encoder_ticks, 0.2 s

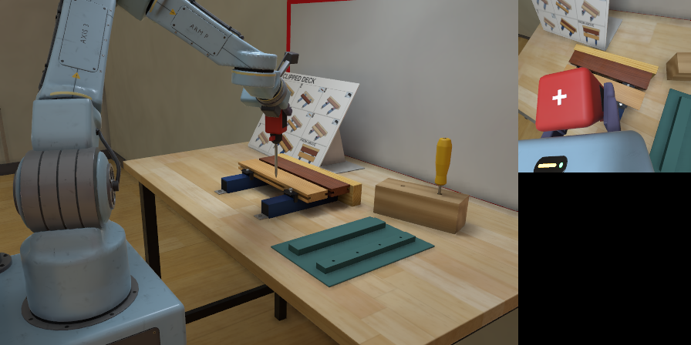R joints -68 40 -73 123 -43 -60 -94, 582 187 240, 72 42 -56, 50 -86 0, 41. Torso joints 517. Base. Camera -52 -665 431, 52 80 -31, 84 -55 0
1273,2503,1216,3447,1556,1361,975,41,517,0,0,2048

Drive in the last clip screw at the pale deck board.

1272,2502,1216,3447,1555,1362,976,32,517,0,0,2048
